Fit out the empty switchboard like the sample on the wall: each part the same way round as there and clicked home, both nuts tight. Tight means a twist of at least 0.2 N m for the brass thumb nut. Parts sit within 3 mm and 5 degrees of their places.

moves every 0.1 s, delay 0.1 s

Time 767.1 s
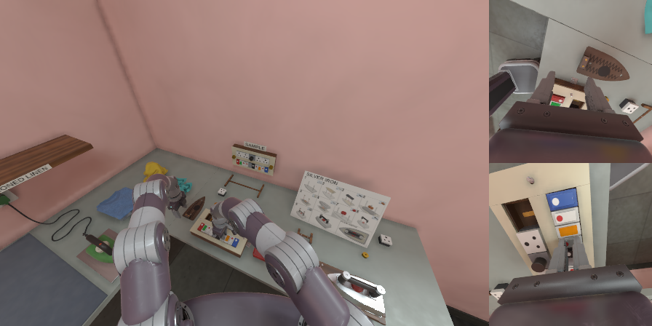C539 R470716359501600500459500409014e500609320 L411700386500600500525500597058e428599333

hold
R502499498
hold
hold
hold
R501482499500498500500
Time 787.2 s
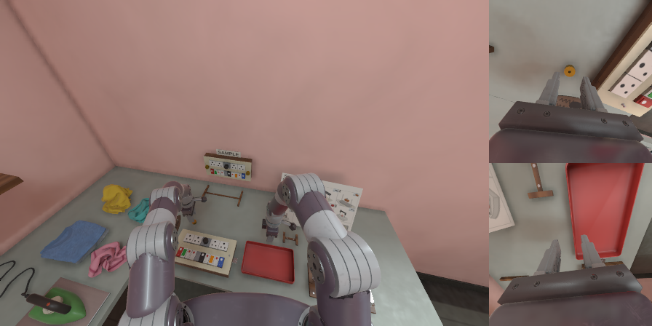C539 R533703352499600500487500401040e538582322 L423715387500600499503499400041e434611337

R568501501500497498500
R568500500501497499500
R569500499501497499500
R568500497500497499500
R569500497500497498500
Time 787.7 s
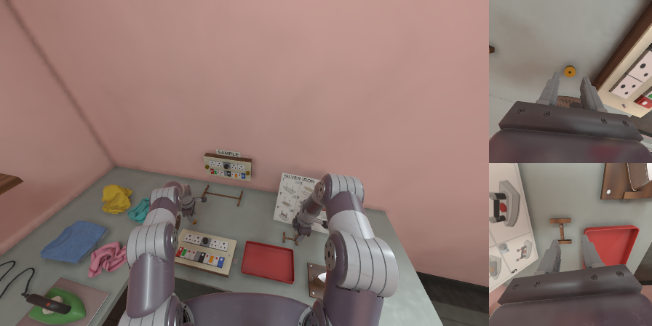C539 R568703353499600501493500400040e562583321 L423715387500600500503500400041e434611337

R569501496500498498500
R569500496500498499500
R568500495500497499500
R568502495500497499500
R568504494500497499500
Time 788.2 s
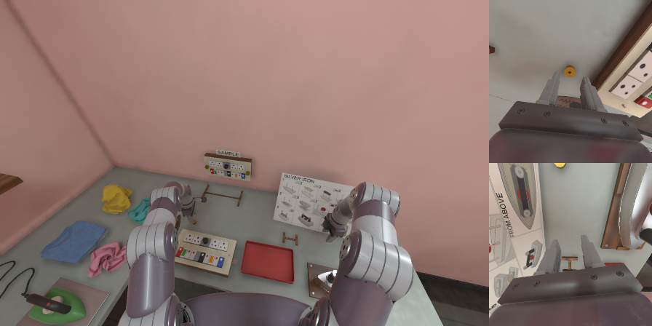C539 R607703351499600500498500400040e587591316 L422715387500600500503500400041e434611337

R564508494500497498500
R557516495500497498500
R540523497
R519527498500499499500
R504522499
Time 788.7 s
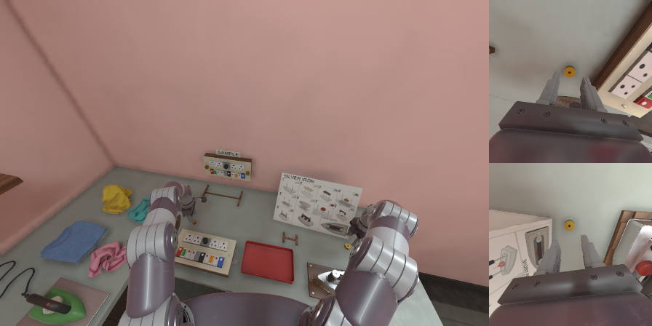C539 R634710350499600500503500400040e599605313 L422715387500600500503500400041e433611337

R500510499
hold
hold
hold
hold
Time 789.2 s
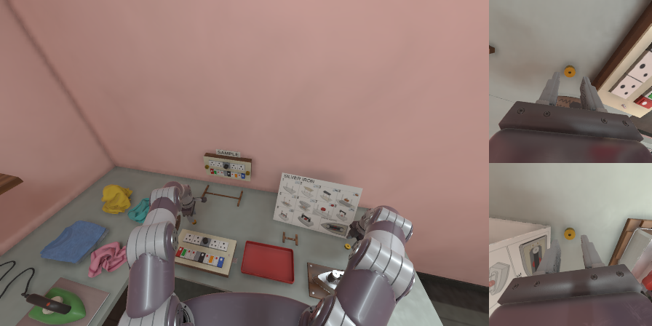C539 R635716350500600500503500400040e600611313 L422715387500600500503500400041e434611337

R499499499
R498499499 L498499499
hold
hold
hold
R499508500 L499510499
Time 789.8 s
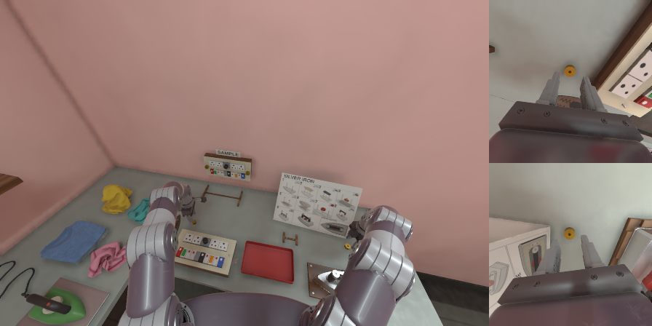C539 R635716350500600500503500400040e600611313 L422715387500600500503500400041e433611337

R500518501 L498519500
R499522501 L498523500
R499519501 L499521500
R499514500 L499516499
R499510498500500499460 L499510498501500501460
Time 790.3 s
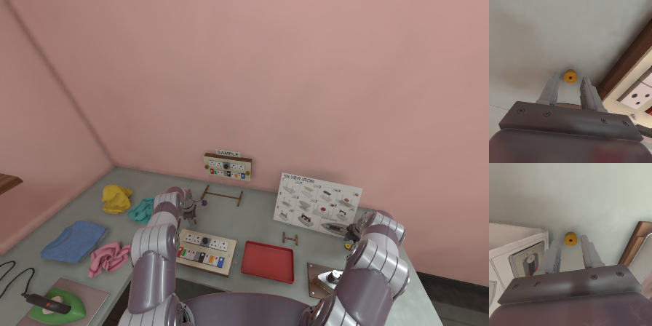C539 R635724350499600500503500400040e600619314 L422724387500600499503499400041e433620337

R499505498 L499505499
R500502499 L500502499
hold
hold
hold
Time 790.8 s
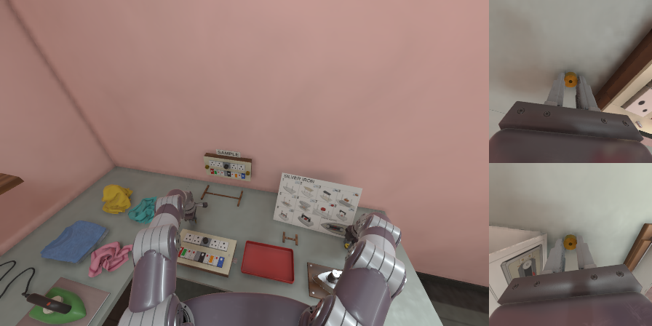C539 R636727351500600500503500400025e600622315 L422727388499600500503500400025e434622338

hold
R499484499 L500483499
R497467499500498500500 L500465498500497499500
R485457500500492500500 L497456492500485499500
R468459500500485501500 L494459482499470500500
R451470502500480501500 L491467471499460500500
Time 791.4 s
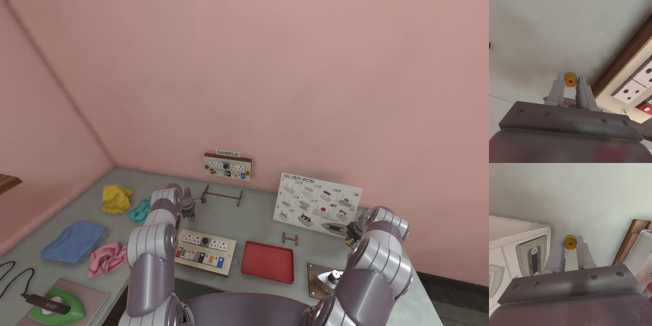C539 R632717350501600500508500400025e598610314 L421716386500600501513501401025e432610336

R439481504500477500500 L488474462499454499500
R434488505499477500500 L486479456499451499500
R432490504499477501500 L486482453499450500500
R433492503500478501500 L487487453499451500500
R432493502500478501500 L488491455498451500500
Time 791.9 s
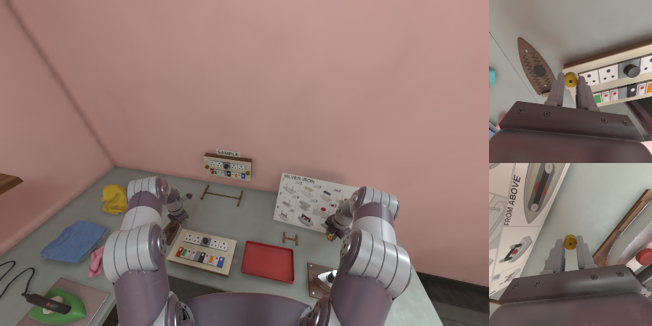C539 R603707353501600500546499411025e582592319 L416703367500600500582500442025e429589327

R432494501500477501500 L490502464498454500500
R432494500500477501500 L493512475499460501500
R432494498500478501500 L496521487499476501500
R432494495499478501500 L499525495500491500500
R433494492499478501500 L500516499
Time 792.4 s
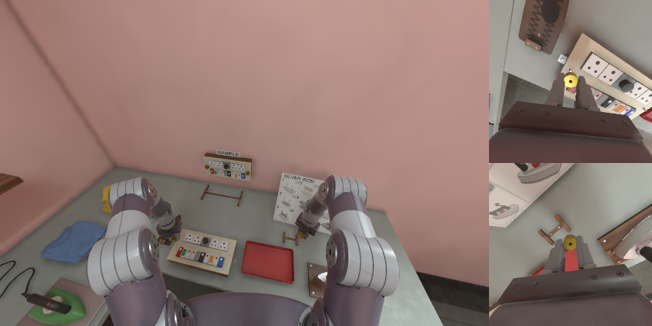C539 R564703354501600500580499440025e555583323 L411708351500600497599501513025e424590324

R433494490500478501500 L500505498
R433493488500477501500
R434494486500477502500
R434494484500478502500
R434494483499478501500
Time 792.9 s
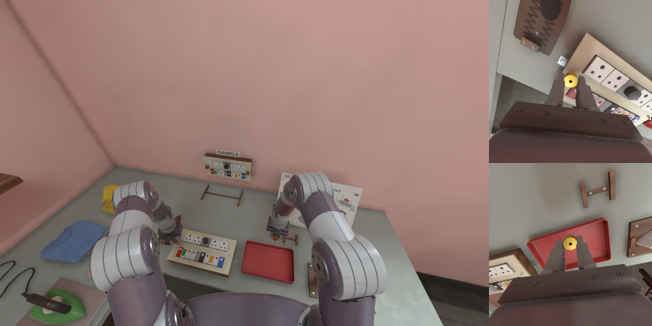C539 R533701349501600501596499473025e537580320 L411711351500600498599500513025e424591324

R434494483499478501500
R435495482499478501500
R435497481500477501500
R437500481500476501500
R443508484500476501500
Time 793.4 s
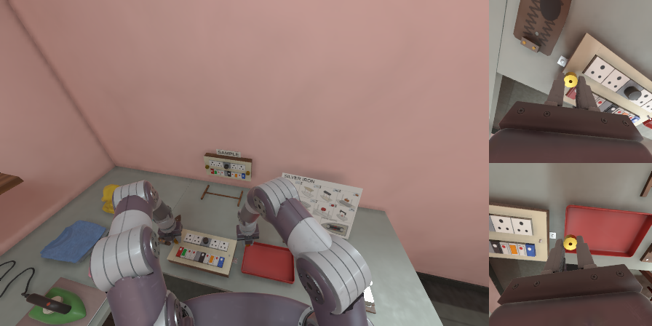C539 R499699341501600500599499513025e514579313 L412711351500600498599500513025e424591324

R454517487499479501500
R475524492499487502500
R492525497500495502500
R500516498
R501505498
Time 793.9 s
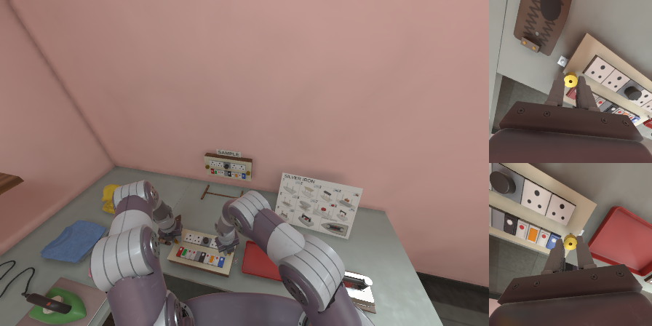C539 R480709336501600499591500541025e502590311 L412711351500600498599500513025e425591324

hold
hold
hold
hold
R502499500 L502498500
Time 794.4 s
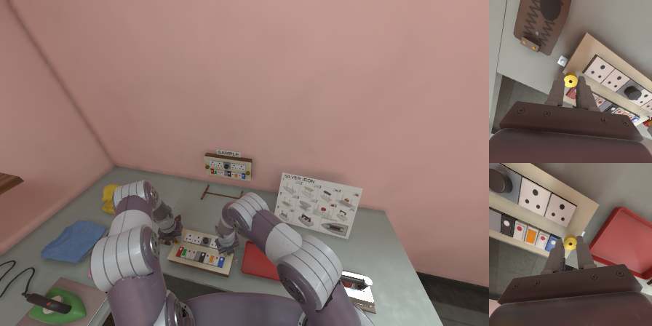C539 R479710336500600500591500541025e501591311 L412711351500600498599500513025e425591324

hold
R502499499
hold
L501499499
hold
R501502499 L502501499
R501506498 L502504499
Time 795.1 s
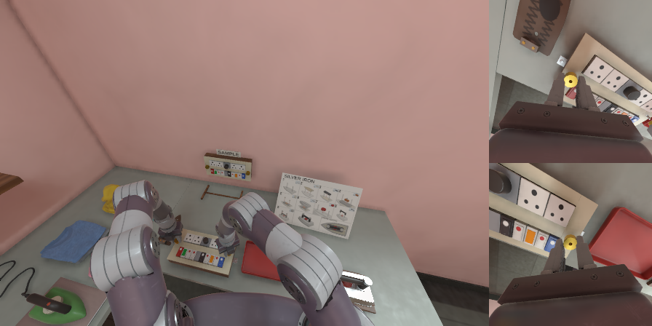C539 R480710336500600500591500541025e502591311 L412711351500600498599500513025e425591324

R502508498 L502506499
R501507498 L502506499
R501505499 L501505499
R501505499 L501504499
L501503499
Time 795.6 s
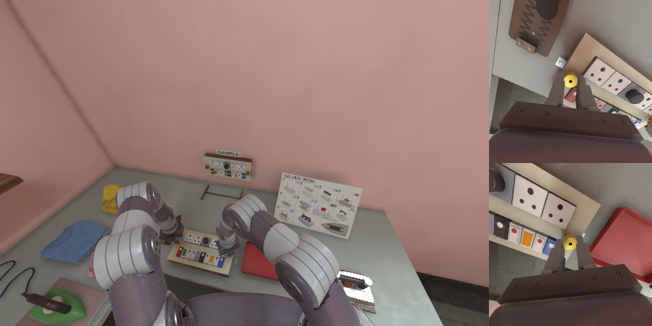C539 R480714335500600500591500541025e501594312 L412714351500600498599500513025e425594325

R501501499
R501500499
hold
hold
R501500499500525500506 L502500499501525500506
R501500499500549500500 L502500499502549500500
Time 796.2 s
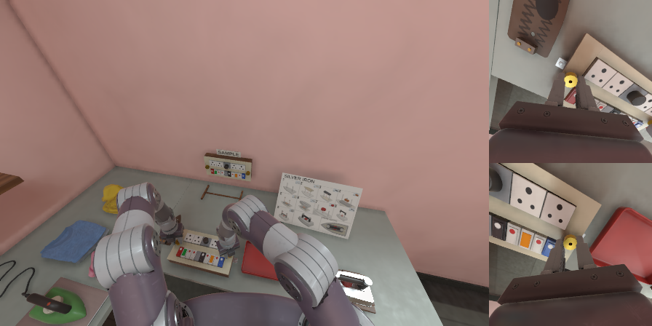C539 R480715335500600500591500541025e501595313 L412715352500600498599500513024e425594325

R501500499500559500500 L501500499501559500500
R501500499500559501500 L501500499500560501500
R501500499500559501500 L501500499500559501500
R501500499500559500500 L501500499500559500500
R501500499500559500500 L501500499500560500500
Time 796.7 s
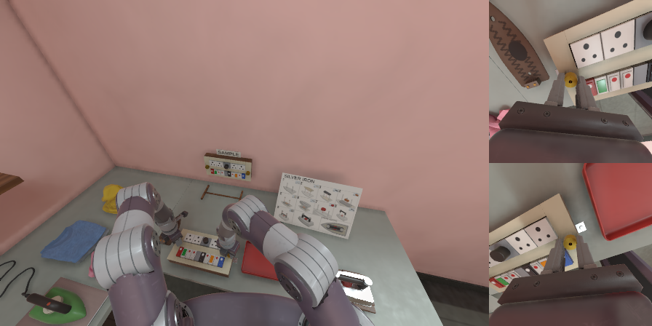C539 R480715335500600500584500445025e501595312 L412715352499600500565500424025e424594325

R501500499499558500500 L501500499500559501500
R501500499499559501500 L501500500500560501500
R501500499500559501500 L502500500500560501500
R501500499500559500500 L502500500500560501500
R501500499499559500500 L502500500500560500500
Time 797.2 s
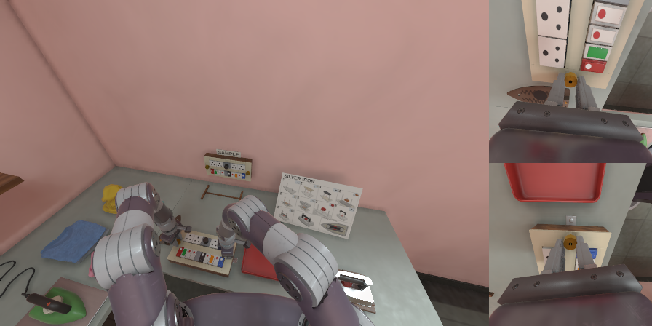C539 R480715336500600500489500401025e501595313 L412715352500600501461500408025e424594325

R501500498499559501500 L502500500500560500500
R501500498500560501500 L502500500500560501500
R501500499500559501500 L502500500500559501500
R501500499499559501500 L502500500500560500500
R501500499499559501500 L502500500500560500500
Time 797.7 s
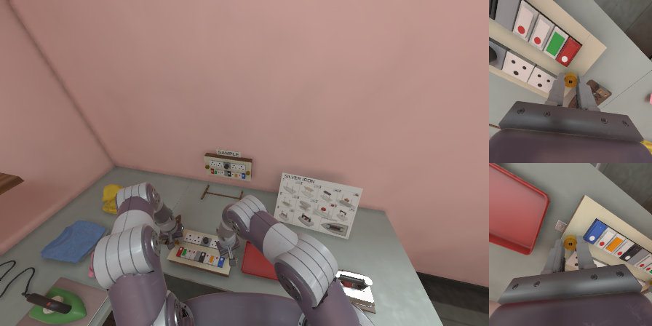C539 R480715336500600501407500464025e501595313 L412715352500600500400500492025e424594325

R501500499500559501500 L503500499500560501500
R501500499500559501500 L503500499500560501500
R501500499500559501500 L503500499500560500500
R501500499500559501500 L503500499500560500500
R501500499500558501500 L503500499500559500500
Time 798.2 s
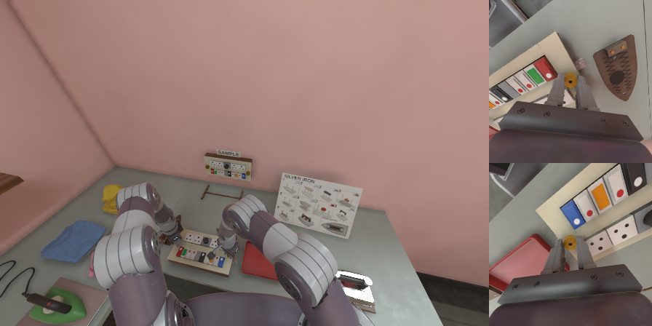C539 R480715336500600500426500567025e501595313 L413715352500600500448500586025e425594325

R501500499500559501500 L503500499500560500500
R501500499500560501500 L502500499500560500500
R501500499500559500500 L502500499500560500500
R501500499500554500500 L502500498500556500500
R501500499500535500500 L502500498500536501500
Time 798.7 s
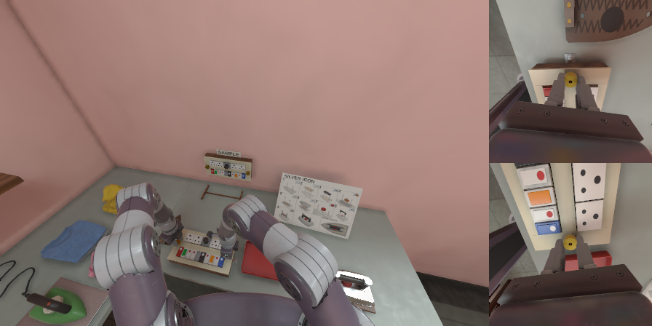C539 R480715336500600500535500594025e501595313 L412715352500600500560500580024e424594325

hold
R501500499500502500500 L502499498500503500500
hold
hold
R501500499500499500510 L502500499499500500510
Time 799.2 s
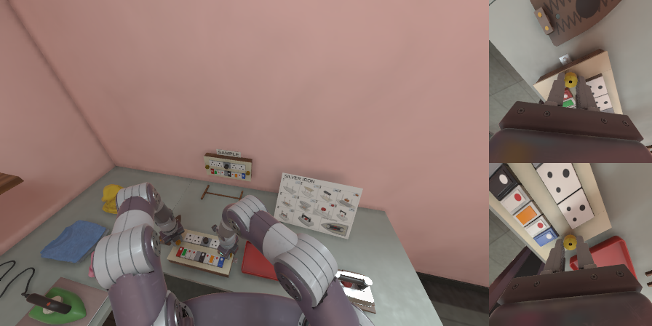C539 R480715335500600500554500584025e501595312 L412715351499600500576500565024e425594325

R501500499500499500508 L502500499499500500509
hold
hold
R500499499500496501500 L501498498500496499500
R500499499500476500500 L501498498501476499500
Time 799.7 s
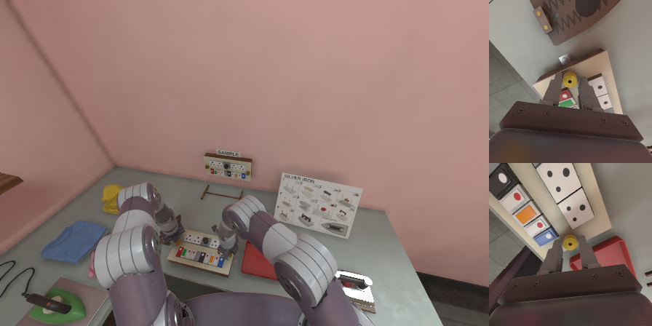C539 R480715335500600500553500585033e500595312 L412715351499600499576501565033e424594325

R501500499501454500500 L501498499501454500500
R501500499501443500500 L501498500500443500500
R501499499500442500500 L501498500500441500500
R500499499500441500500 L501499499500441500500
R500499499500441500500 L501499499500442499500
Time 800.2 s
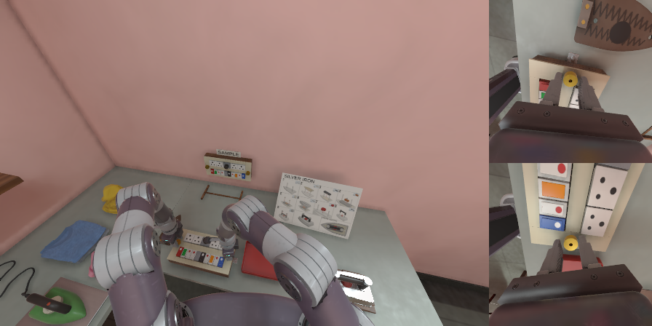C539 R480715335500600500478500598033e500595312 L413715351500600500507500600033e424594325

R501499499500441500500 L501499499500442499500
R501499499500440500500 L501499499500440500500
R501500499500441500500 L501499499500441500500
R501499499501442500500 L501499499500441500500
R501499499501441500500 L501499499500441499500
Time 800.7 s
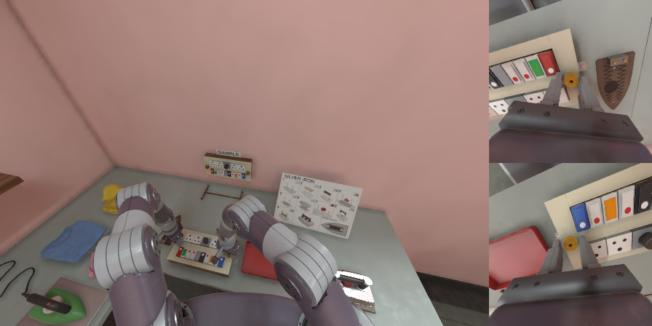C539 R480715335500600500403500525033e501595313 L413715351500600500415501553033e424594325

R501499499500441499500 L501499500501441499500
R501500499500441499500 L500499500501441500500
R501499500500441500500 L500499499500441500500
R501499499500442500500 L501499499500442499500
R501499499501441500500 L501498499500441499500
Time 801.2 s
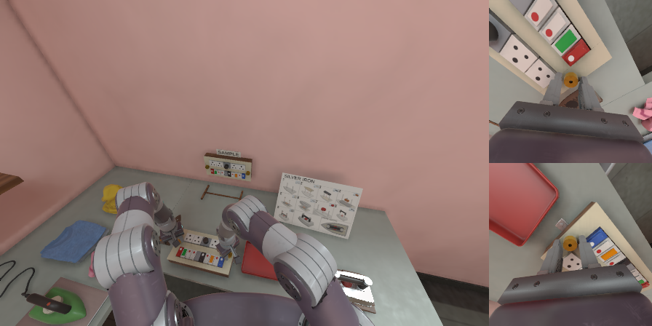C539 R480715335500600499442499418033e501595313 L413715351500600500421500439033e424594325

R501499499501441500500 L501498499500442500500
R501499499500441500500 L501499499500441500500
R501499499500441499500 L501500499500440500500
R501499499501442500500 L501499499501441500500
R500499499501441500500 L501499499501441500500
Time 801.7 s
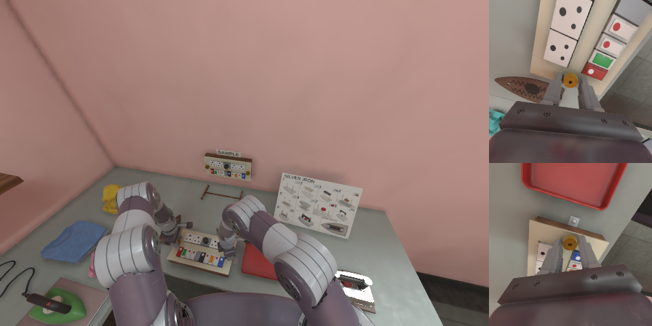C539 R480715335500600499536499407033e500595313 L412715352500600500507500400033e424594325

R501499499500441500500 L501499499500441499500
R501500499500441500500 L501499499500442499500
R501500500501441500500 L501499499500441500500
R501500499501441500500 L501499499500441500500
R501500499500445500496 L501500499501445500496
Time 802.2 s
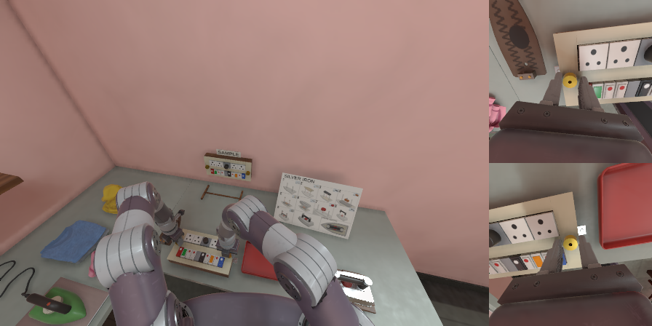C539 R480715335500600500599500490033e500595313 L413715351500600500592500461033e424594325

R501501499500465500500 L500500499501465500500
R501500499500488500496 L501499499500488500496
L501499499
R500499499500500500496 L502499499500501500496
hold
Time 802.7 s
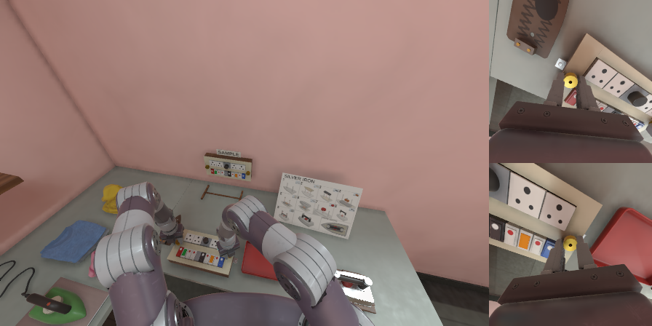C539 R480716335500600500591500541025e501596313 L412716351500600500599500513026e424594325

R500499499501505500496 L502499499500505500500
R500499499501525500500 L502499499500525500500
R500499499500546501500 L502499499500547500500
R501499499500557501500 L502499499500557500500
R501499499500560501500 L502499499500559501496
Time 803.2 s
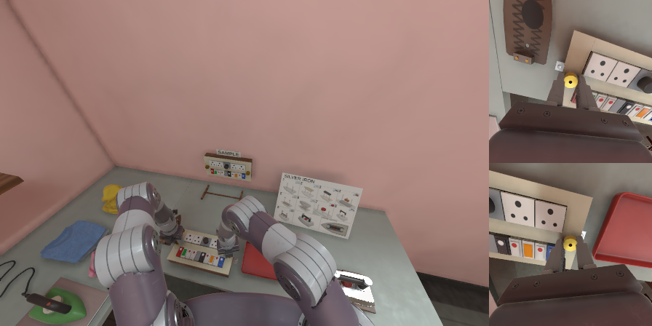C539 R480716335500600500600500508024e500596313 L412716351500600500598500478025e424594325

R501499499500559501500 L502499499500560501500
R501499499500559501500 L502499499500561500500
R501499499500560501500 L502499499500560500500
R501499499500559501500 L502499499500559501500
R501499499500559500500 L502499499500559501500
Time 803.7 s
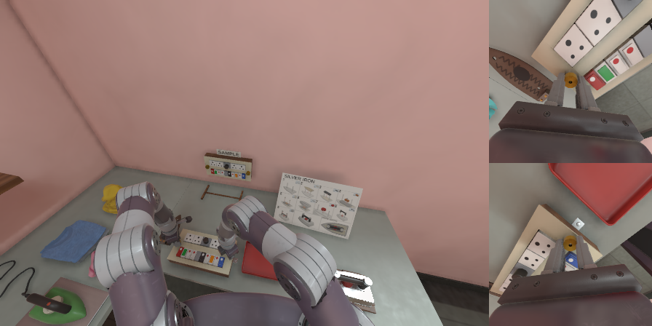C539 R480716335500600500552500415024e501596313 L413716351500600500525500403025e424594325

R501499499500559500500 L502499499500560500500
R501499499500558501500 L502499499499559500500
R501499499500559501500 L502499499499560501500
R501499498500559501500 L502499499500559501500
R501499498500559501500e500500501 L502499499500559500500e501503497
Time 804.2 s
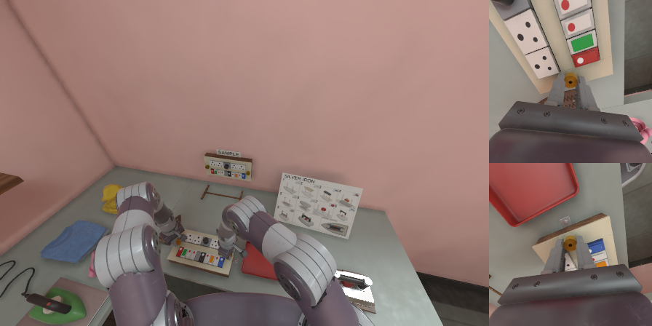C539 R480716335500600500439500421024e501596313 L412716351500600500418500443025e424594325

R501499498499558501500 L502499499500559500500
R501499498499558501500 L502499499500559501500
R501499498500559501500 L502499499500559501500
R501499498500559501500 L502499499500559501500
R501499498500560501500 L502499499500560501500
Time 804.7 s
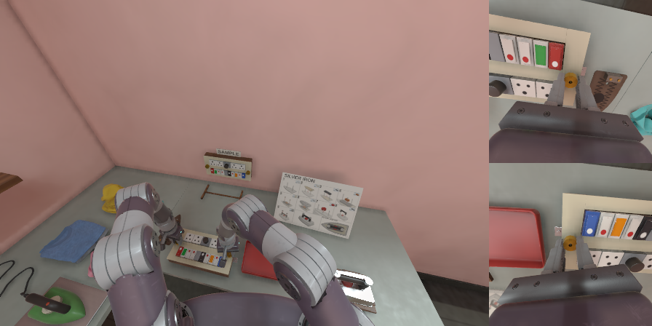C539 R480715335500600500400500507024e500595313 L413715351501600500407501536025e424594324

R500499498500559501500 L502499499500559501500
R500499498500559501500 L502499499500559500500
R500499498500559501500 L502499499500559500500
R500499498500559501500 L502499499500560501500
R500499499500559501500 L502499499500560501500
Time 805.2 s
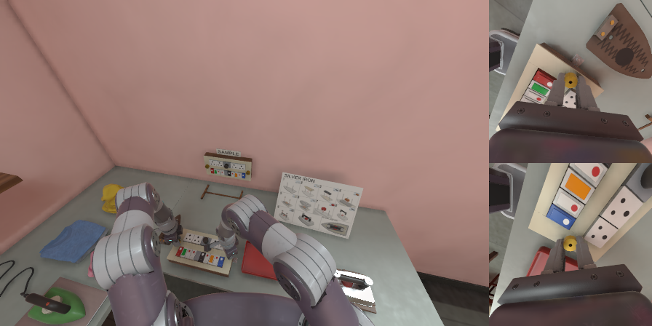C539 R480715335501600500471500596024e500595313 L412715351500600499501501600025e425594325

R500499499500559501500 L502499499500559500500
R500499499501555501500 L502499499500555500500
R500499499501535501500 L502499499500535500500
L502499499500514500500
R500499499500502501500
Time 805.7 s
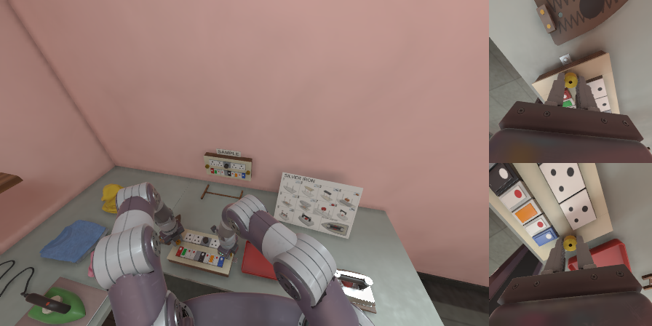C539 R480715335501600500553500585024e500595313 L412715351500600500576500565025e425594325

hold
hold
R500499499500500500510 L502499499500499500510
R500499499500500500509 L502499499500499500509
hold
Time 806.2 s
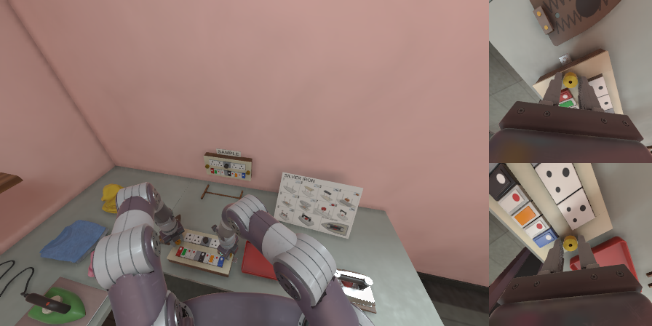C539 R480715335501600500554500584034e500595313 L413715351500600500576500565035e425594325

L501499499500500500500
R501499499500495501500 L500498499500496500500
R501498499500475500500 L500497499500476500500
R501497499501454500500 L501497499500454500500
R501498499501444500500 L501498499500443499500
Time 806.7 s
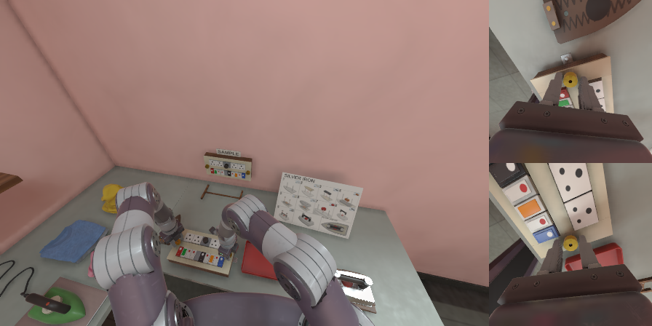C539 R480715335500600500531500595033e500595313 L412715351500600499558501581034e425594325

R501499499500442500500 L501498499500442499500
R501499499500441500500 L501499499500441500500
R501499499500440500500 L501499499500441500500
R501499499500441500500 L501499499500441500500
R501499499500441500500 L501499500500441500500
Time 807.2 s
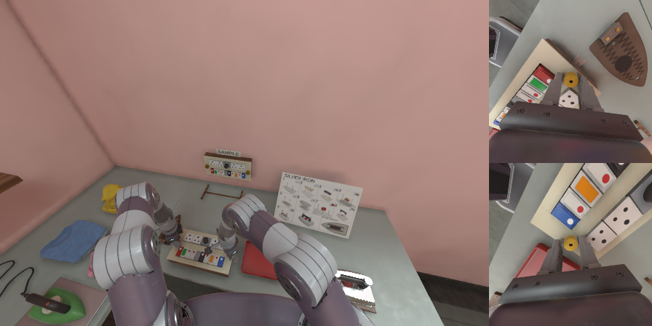C539 R480715335500600500423500564033e500594313 L412714351500600500445501584034e424593325

R501499499500441500500 L501499499500441500500
R501500499501440499500 L501499499501440500500
R501500499501442499500 L501499499501442499500
R500499499500442500500 L501498499500442499500
R500499500500441500500 L501498500500441499500
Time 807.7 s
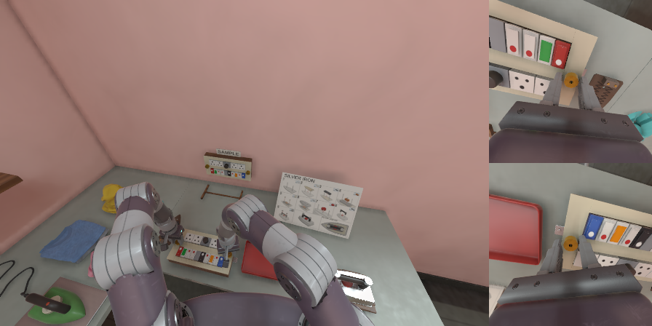C539 R480715335500600500408500460033e500594313 L413714351501600500401501489034e424593325

R501499500500441500500 L501499500500441500500
R501499499500440500500 L501499499500441500500
R501499499500442500500 L501499499501442500500
R501499499501441499500 L500499499501440500500
R501499499501441499500 L500499499500441499500
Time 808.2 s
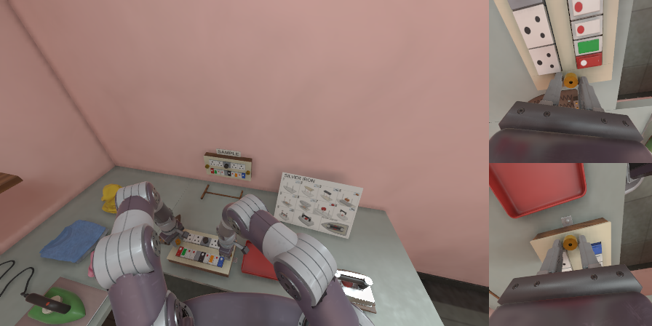C539 R480715335500600499482499402033e500594313 L413714351500600501454500411034e424593325

R501499499500441500500 L501499499500441499500
R501499499500441500500 L501499499500441500500
R501499499501441500500 L501499499500441500500
R501499499501442500500 L501498499501442500500
R501499499500441500500 L501498499501441500500
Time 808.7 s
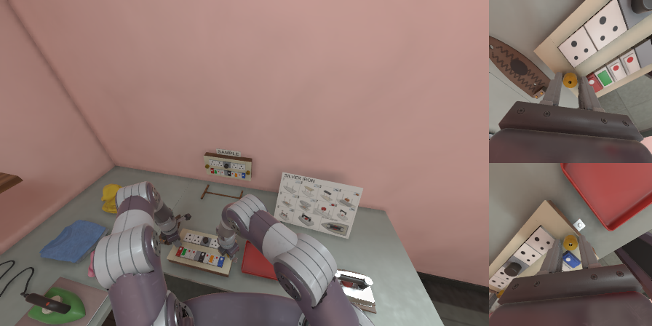C539 R480715335500600500580500439033e500594313 L412714351500600500558500419034e424593325

R501500499500441500500 L501499499500441500500
R501501499500441500500 L501500499500441499500
R501501499501446500496 L501501499501446500496
R501500499501465500500 L501500499500465500500
R501499499500487500496 L501499499500487500496
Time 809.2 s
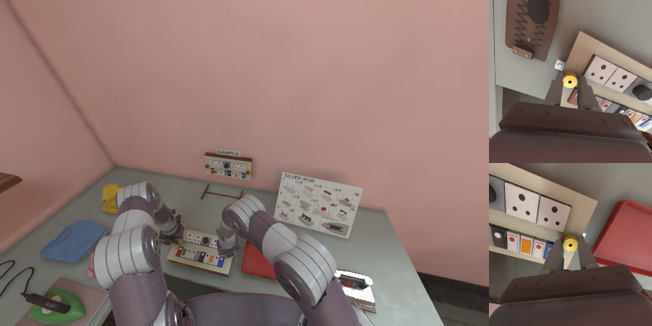C539 R480715335500600500592500540029e500595313 L413715351500600499599500511030e425594325

hold
R500499499500500500496 L502499499500500500496
hold
R500499499500504501500 L502499499500505500500
R500499499500525501500 L502499499500525500500
